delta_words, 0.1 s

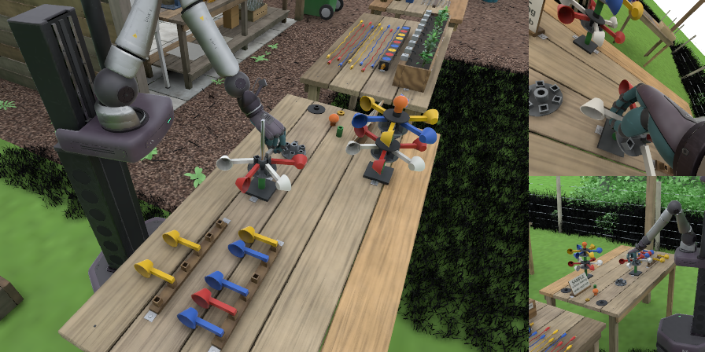R 46 698 930, 5 100 3, 86 -3 -50, 7, tips 14 36 124, 23 57 125, 6 58 124, -10 43 56, -22 42 51. Base. Camera 827, 1 66 75, 100 -2 0

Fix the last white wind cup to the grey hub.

R away 1 tipnear 7 tipleft 4 close 7t502517494i499488495m500494498r500500500l500500500
